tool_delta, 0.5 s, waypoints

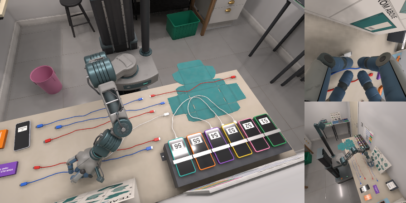R -324 794 86, -66 64 -38, -75 -54 39, 20, tips 0 -19 158, 19 0 157, 0 19 157, -19 0 157. Base. Camera 1668, 2 86 50, 100 -2 0

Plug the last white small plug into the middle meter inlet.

R496481526497496504501t500500500i500500500m500500500r500500500 B500500500
